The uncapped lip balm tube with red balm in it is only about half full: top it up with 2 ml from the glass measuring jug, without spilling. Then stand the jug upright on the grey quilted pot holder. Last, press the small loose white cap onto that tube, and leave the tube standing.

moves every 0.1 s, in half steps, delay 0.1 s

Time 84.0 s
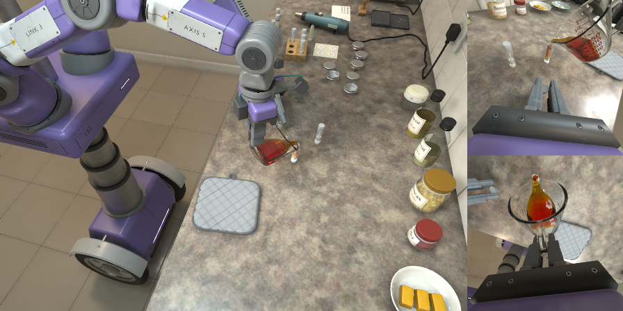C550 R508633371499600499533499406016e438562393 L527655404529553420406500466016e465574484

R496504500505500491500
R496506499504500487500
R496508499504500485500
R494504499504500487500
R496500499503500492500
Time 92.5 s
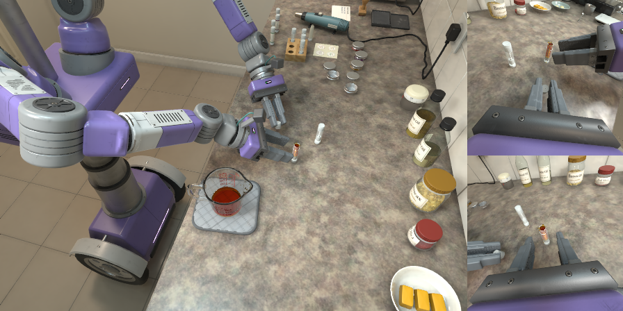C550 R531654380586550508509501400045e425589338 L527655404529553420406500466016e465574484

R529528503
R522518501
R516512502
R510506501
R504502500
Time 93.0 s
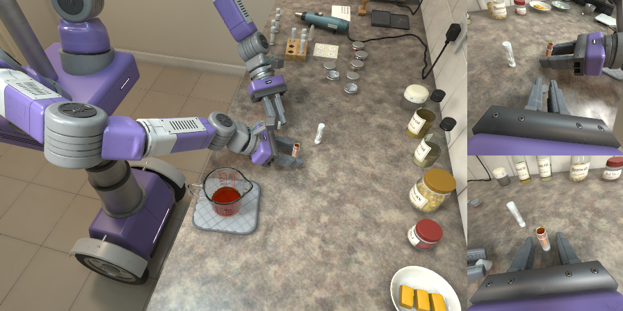C550 R538660381586550508509500400045e430596343 L527655404529553420406500466016e465574484

hold
R500500500500500500465
hold
hold
hold
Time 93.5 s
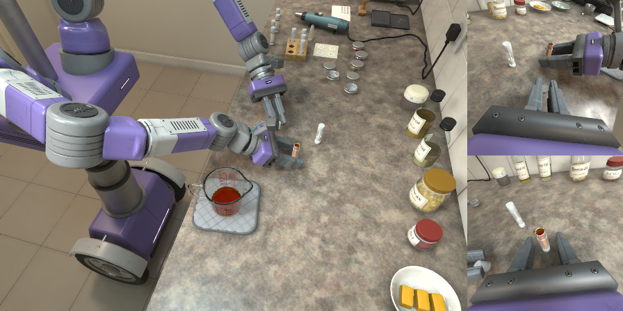C550 R538660381586550508509501400045e430596343 L527655404529553420406500466016e465574484

hold
hold
hold
hold
hold
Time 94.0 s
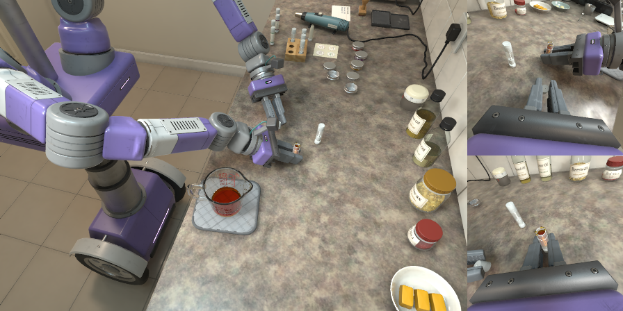C550 R538660381586550508509500400015e430596343 L527655404529553420406500466016e465574484

hold
hold
hold
hold
R500486500
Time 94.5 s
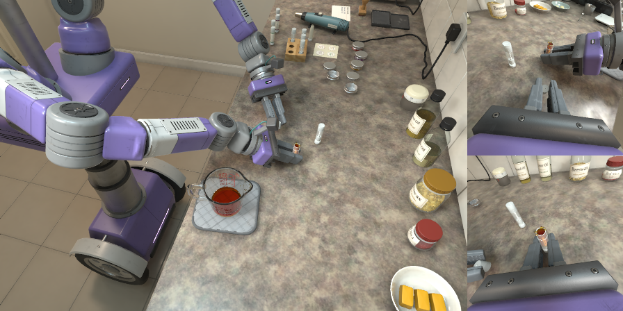C550 R538660381586550508509500400015e430596343 L527655404529553420406500466016e465574484

R498472500
R498456500
R494446497500502500500
R484438488500504502500
R473436477500508502500
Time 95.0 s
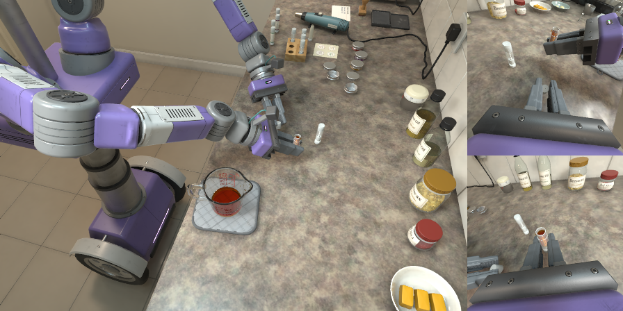C550 R537650380586550507507501400015e429589343 L527655404529553420406500466016e465574484

R464440468500510504500
R457448465500512504500
R451456462500512504500
R447462458500514504500
R442470457500516504500
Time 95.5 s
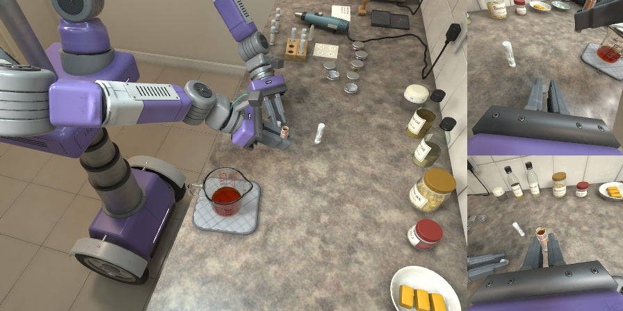C550 R524634370585553497496501400015e418569337 L527655404529553420406500466016e465574484

R438480455500516504500
R436492455500516504500
R436500453500516504500
R436502453500516504500
R436502455500516504500
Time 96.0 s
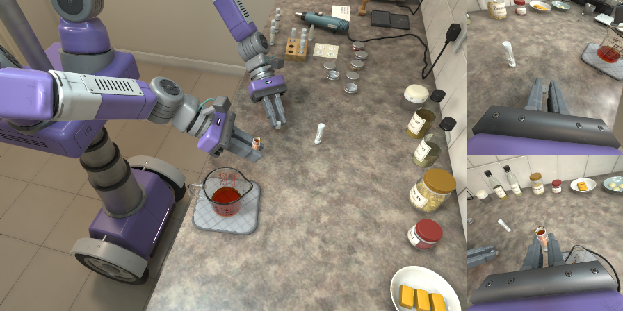C550 R509632359582555486482501402015e408562333 L527655404529553420406500466016e465574484

R434502456501516506500
R436504455501516506500
R445506462503514512500
R456508473505510522500
R474508485507506527500
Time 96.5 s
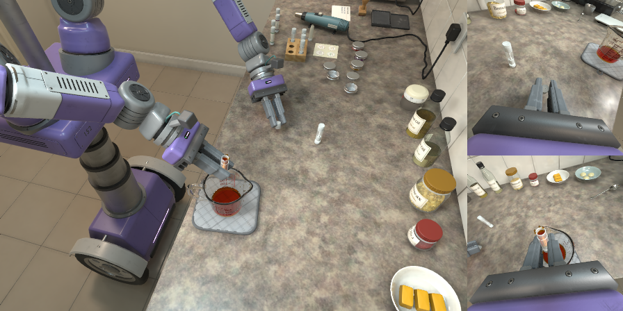C550 R492633348575562476469501405015e396555330 L527655404529553420406500466016e465574484

R491508495509502527500
R498508500509500527500
R498508502509500527500
R498508502509500527500
R498506500509500527500
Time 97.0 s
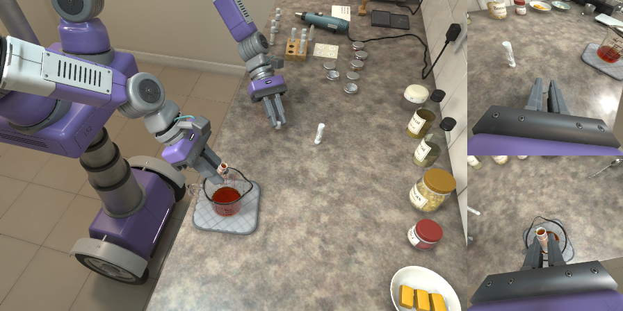C550 R490635347556580481467500405015e397547337 L527655404529553420406500466016e465574484

R498506502510500529500
R496508502512500529500
R496508502511500527500
R496510500509500527500
R496508502509500527500
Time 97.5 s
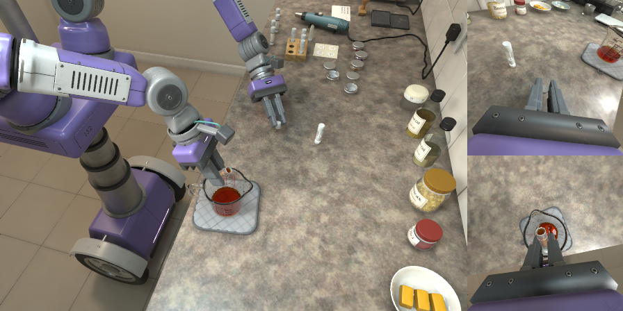C550 R489637347534593489467501406015e402551337 L527655404529553420406500466016e465574484

R496508502509500527500
R498508502509500525500
R498506500507500523500
R498504500506500519500
R498504500504500514500
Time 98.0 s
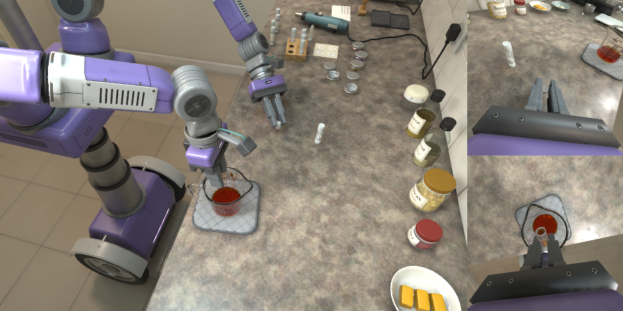C550 R489639347510599497467500406015e412560337 L527655404529553420406500466016e465574484

R498502500503500508500
hold
R500500500
hold
hold
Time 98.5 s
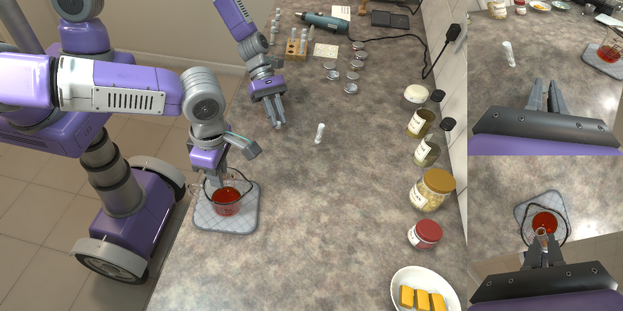C550 R488639347506600498467501406015e413561338 L527655404529553420406500466016e465574484

hold
hold
hold
hold
hold
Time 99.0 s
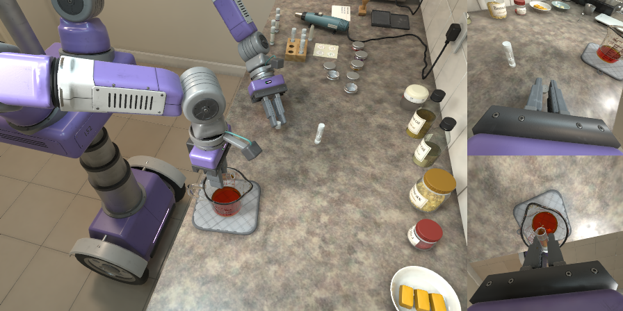C550 R488639347506600498467501406015e413561338 L527655404529553420406500466016e465574484

hold
hold
hold
hold
hold
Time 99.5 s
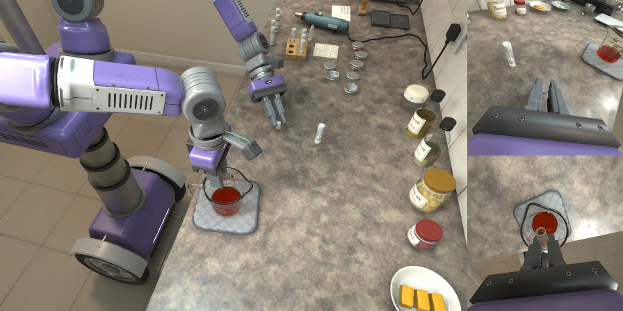C550 R488639347506600498467501406015e413561338 L527655404529553420406500466016e465574484

hold
hold
hold
hold
hold
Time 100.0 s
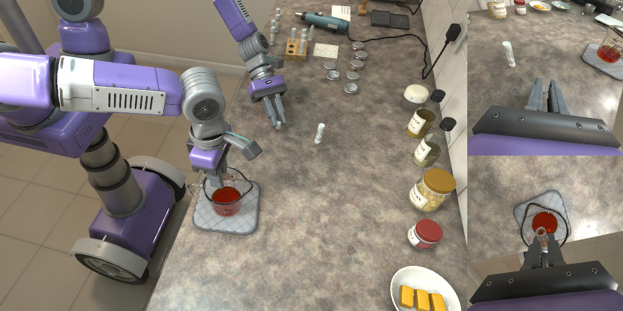C550 R488639347506600498467501406015e413561338 L527655404529553420406500466016e465574484

hold
hold
hold
hold
hold
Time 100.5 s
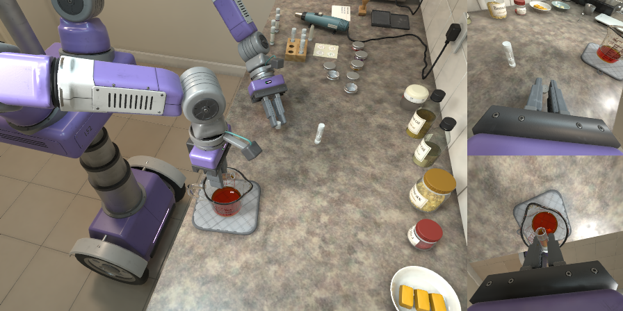C550 R488639347506600498467501406015e413561338 L527655404529553420406500466016e465574484

R500498500497500494500
R502496500494500487500
R502494498494500481500
R502494498491500475500
R504492498490500469500
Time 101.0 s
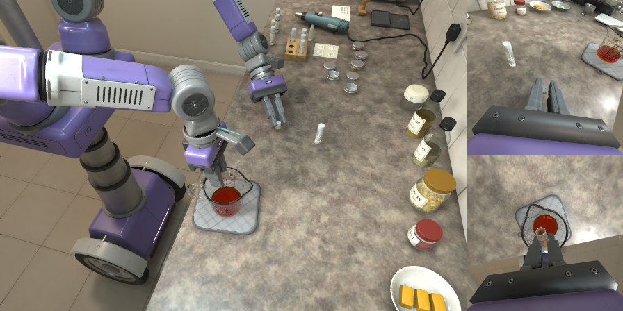C550 R489638347517598494467500406015e410558337 L527655404529553420406500466016e465574484

R504490500490500467500
R504490498488500467500
R504492498488500467500
R502492500488500467500
R502492500488500469500
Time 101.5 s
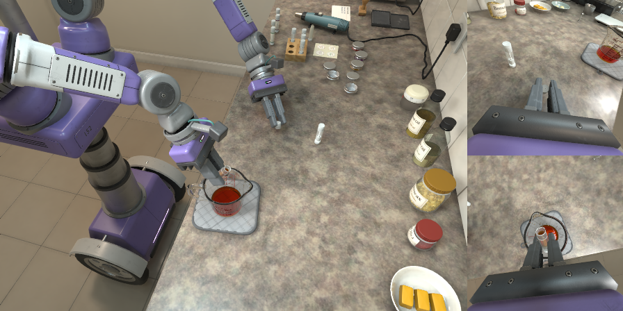C550 R490636347546587484467500406015e401548339 L527655404529553420406500466016e465574484

R502490500490500469500
R504490500490500467500 L498500502
R508492501488498467500 L493500509500502500500
R517490510490496467500 L488500518500504500500
R538488532493490473500 L485500524500504500500
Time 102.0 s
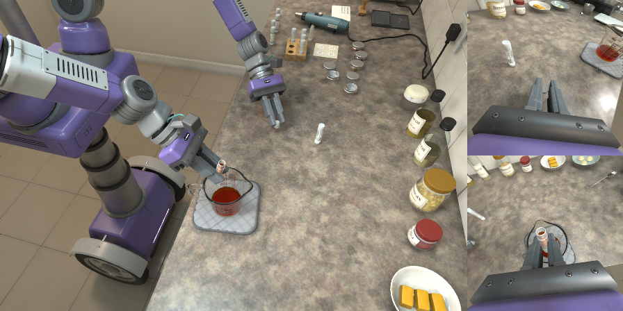C550 R491634347569569477468500405015e397546338 L526655406528553420406500467016e465573484

R557490551496482482500 L483500526500506500500
R566494560497478488500 L485500526500506500500
R566496562499476492500 L487502522500504500500
R566496562499476494500 L491500511
R564498563499476494500 L497498504
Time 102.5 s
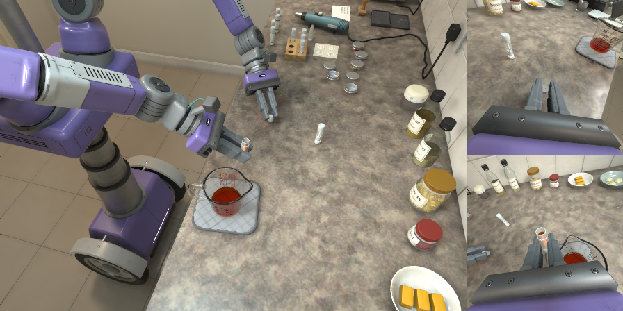C550 R506632361581558489486501401015e405554336 L522655412525553419404500471016e463571489

R564506563499476494500
R562516563499476494500
R558528559501474494500
R551540556501474494500
R547550553501476494500
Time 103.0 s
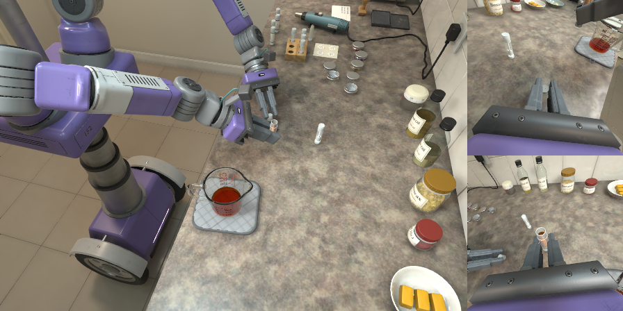C550 R524638380584553510511501401015e420568340 L522655412525553419404500471016e463571490

R540558549501478494500
R531566539501482494500
R521572526500486496500
R511564511
R502550504
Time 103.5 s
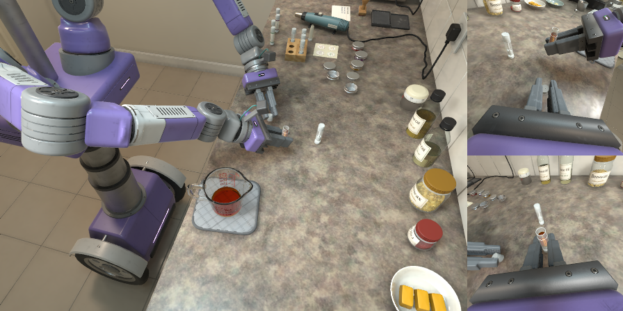C550 R531654389584550522526500403015e427585341 L522655412525553419404500471016e463571490

R500534500
R500520500
R500510498
hold
hold
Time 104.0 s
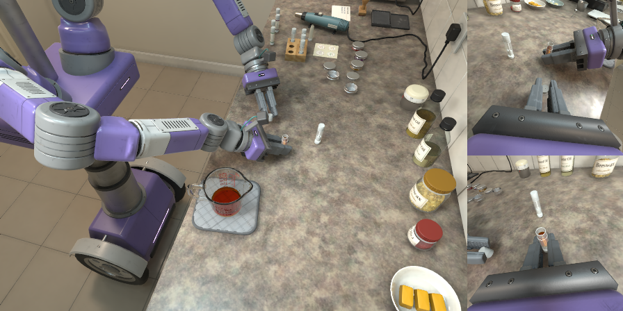C550 R531660389584550522526500403015e428594341 L522655412525553419404500471016e463571490

hold
hold
hold
hold
hold
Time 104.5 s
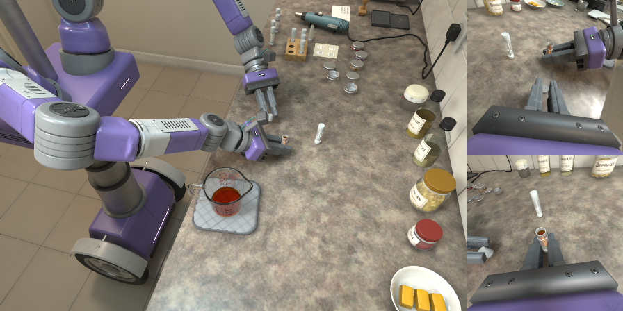C550 R531660389584550522526500403015e428594340 L522655412525553419404500471016e463571490

hold
R500500500500500500530
hold
hold
hold
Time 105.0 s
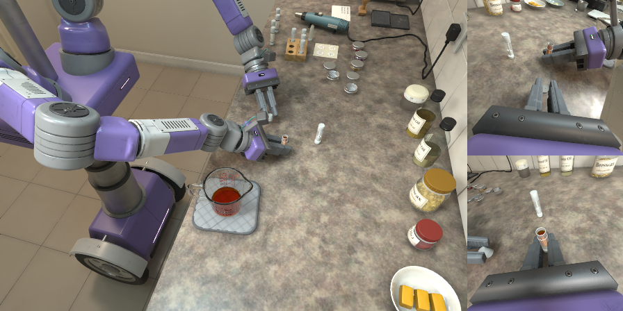C550 R531660389584550522526500403015e428594340 L522655412525553419404500471016e463571490

hold
hold
hold
hold
R498498500
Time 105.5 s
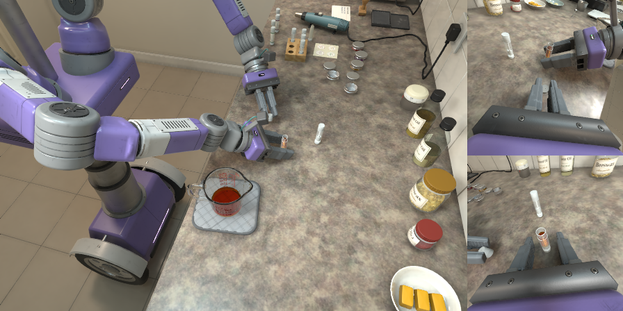C550 R531660389584550522526500403045e428594340 L522655412525553419404500471016e463571490

R479488494
R458474489
R437456481500504502500
R423442481501506506500
R413442478499510510500
